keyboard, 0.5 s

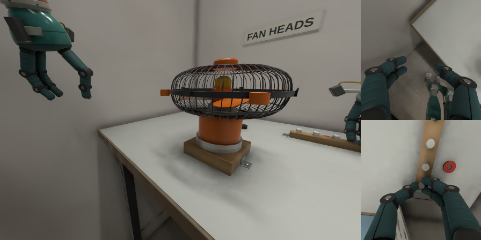R 464 129 282, 0 100 1, 52 -1 85, 5, tips 0 -13 146, 12 9 147, -12 8 147. L -267 15 295, -3 96 27, 100 2 1, 58, tips 0 38 146, 12 -37 147, -12 -37 146. Base. Head 15 16. Camera 164, 0 27 96, 100 0 0

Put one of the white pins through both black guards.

R> a1 r18 s1 x5 thumb 0 1 0 index 0 -3 -1 middle 0 -1 -1
